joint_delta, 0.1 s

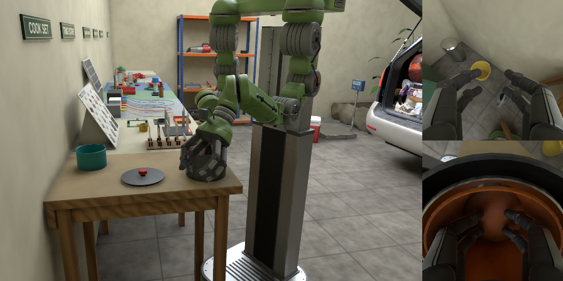R joints -37 -37 54 89 130 135 157, 309 -24 38, 0 0 -100, 99 17 0, 34, tips 18 -22 147, 18 28 147, -18 25 147, -18 -24 148. L joints 12 -24 72 69 154 89 -116, 609 309 199, 66 14 -74, 20 -98 0, 40, tips 18 28 146, 18 -28 146, -18 -28 146, -18 28 146. Torso joints 796. Base. Camera 1056 909 516, -61 -73 -30, -77 63 2

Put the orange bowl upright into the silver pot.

R500504486503511485510510t500497501i500507500m500507500r500492499 Lt500500500i500500500m500500500r500500500 B500500500
